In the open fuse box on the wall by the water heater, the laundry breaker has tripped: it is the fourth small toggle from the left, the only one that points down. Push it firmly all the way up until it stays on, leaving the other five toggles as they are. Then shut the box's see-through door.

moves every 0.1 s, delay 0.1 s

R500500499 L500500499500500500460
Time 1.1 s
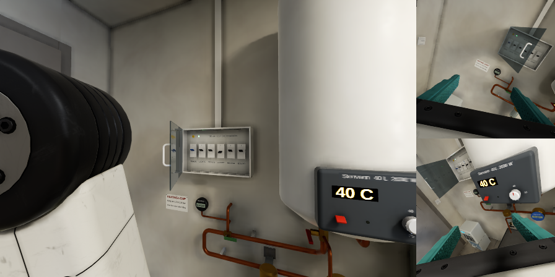C497 R597531309468532589594519527110e539508213 L404530347524518596596482480110e471493286

L502499507499502501460
L504498519497506502460
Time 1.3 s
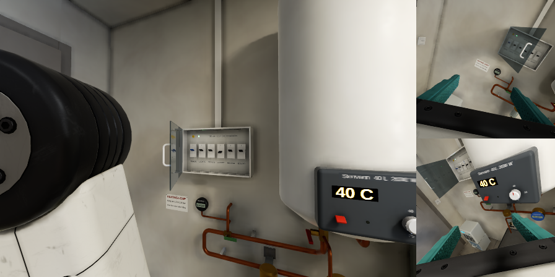C497 R597531309468532589594519527110e539508214 L404530348524518595596482479110e471493286

L509497532496510503460
L515496542495513505460
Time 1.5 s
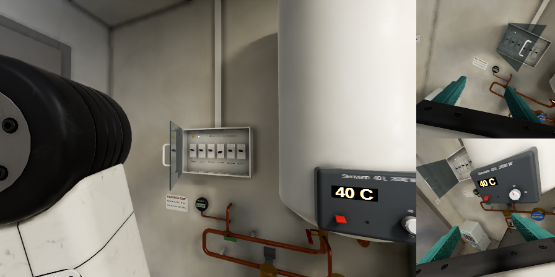C497 R597531309468532589594519527110e539508214 L405529353529521593595483474072e470493288

L523497544494515506460
L530498542494516505460
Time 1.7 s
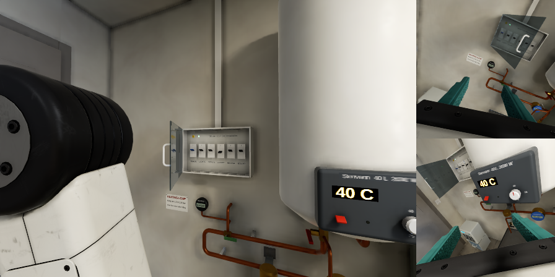C497 R597531309468532589594519527110e539508213 L409529363538527588592486464068e469493292

L537498538496515504460
L543499533497514504464
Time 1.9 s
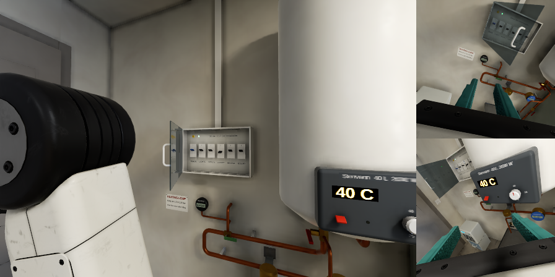C497 R597531309468532589594519527110e539508213 L416529373548532582588487454025e468494295

L547500526498513504500
L550501521499512503500
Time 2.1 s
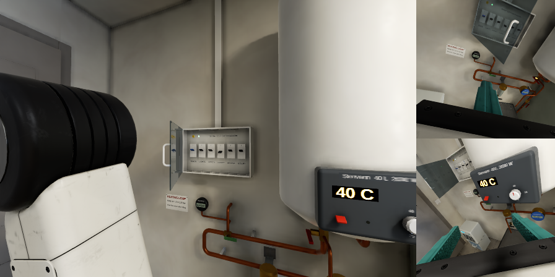C497 R597531309468532589594519527110e539508213 L426529380555536575583489445000e468493294

L552502517499511503500
L552502515500509502500
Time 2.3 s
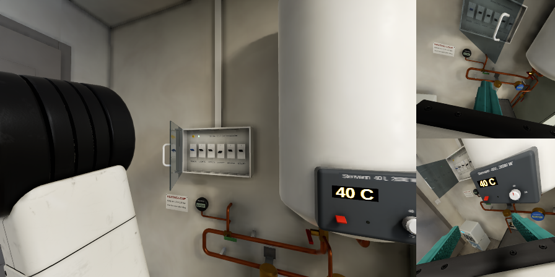C497 R597531309468532589594519527110e539508213 L438529384561538570577490438000e469493291

L553502512501508501500
L553502510501507501500
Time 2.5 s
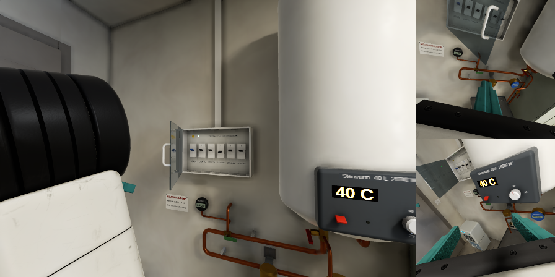C497 R597531309468532589594519527110e539508213 L450530388565538566573491432000e470493286

L553502510502505500500
L553502510503504500500
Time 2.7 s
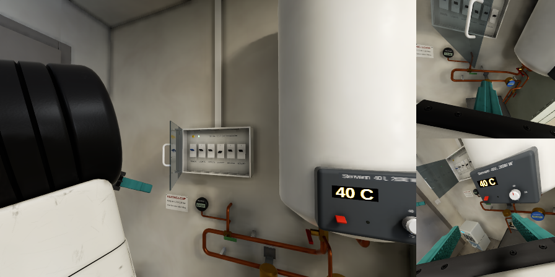C497 R597531309468532589594519527110e539508213 L462530390568538562570493429000e471494282

L553501510503503500500
L553500511504502499500
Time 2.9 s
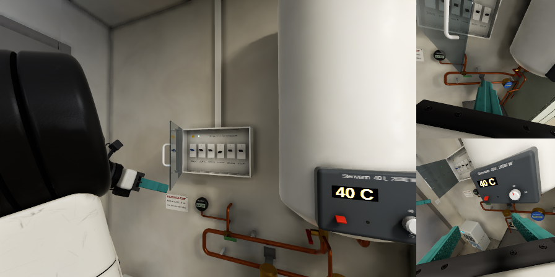C497 R597531309468532589594519527110e539508213 L474531393570537561567494426000e472494278

L552500513504500498500
L551499516505499498500
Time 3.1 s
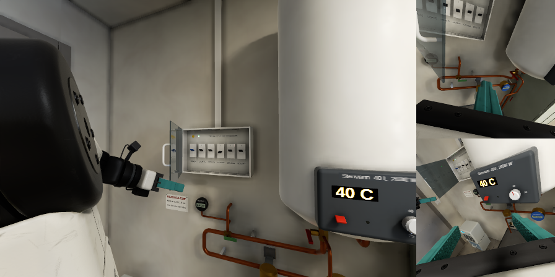C497 R597531309468532589594519527110e539508213 L486531396571535561566496425000e472495275

L549498520506498498500
L546497524506496497500
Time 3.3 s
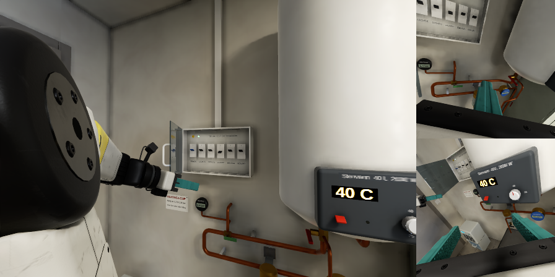C497 R597531309468532589594519527110e539508213 L497531400571531563567498426000e472495274

L542495531507494496500
L537492538508492496500
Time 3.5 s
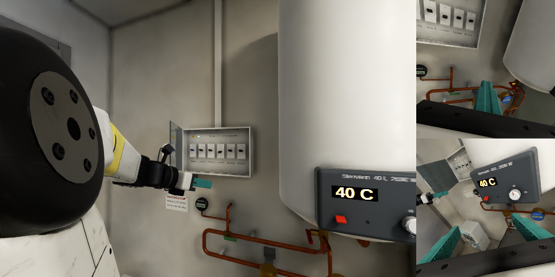C497 R597531309468532589594519527110e539508213 L508530406570527567569500428000e472495274

L528491544507490496500
L519489548507488495500
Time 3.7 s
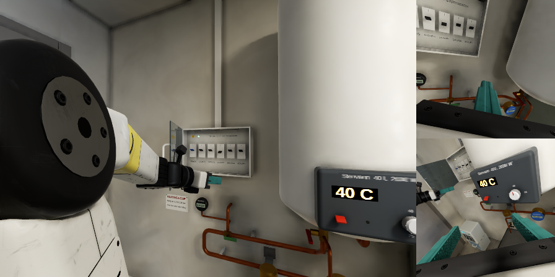C497 R597531309468532589594519527110e539508213 L516528415566521572573502432000e471494279

L511487552508487495500
L503486554507487495500
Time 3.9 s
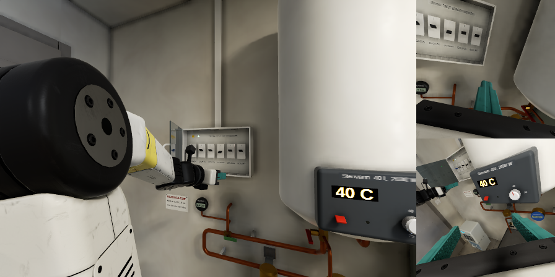C497 R597531309468532589594519527110e539508213 L520526426560515578579502439000e471493286

L495486554506487495500
L489485554506487496500
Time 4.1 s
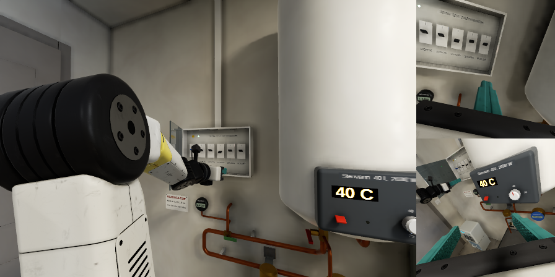C497 R597531309468532589594519527110e539508213 L521523438553509584584502446000e472493295

L485485553506487496500
L482485552506487496500
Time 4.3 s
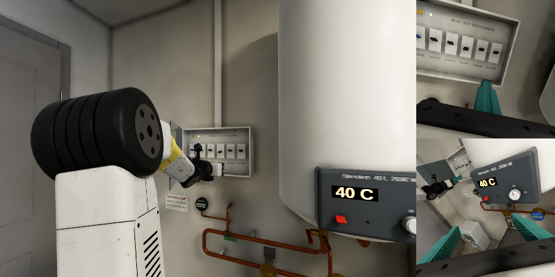C497 R597531309468532589594519527110e539508213 L519520450546505589589502454000e474493304

L482487545505489497500
L483490535503491498500
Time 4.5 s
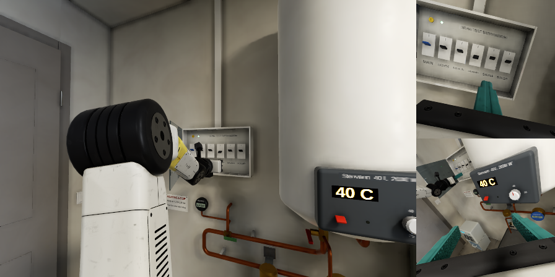C497 R597531309468532589594519527110e538508213 L516517461538500593593501462000e475494312

L487493522502494498500
L492496508
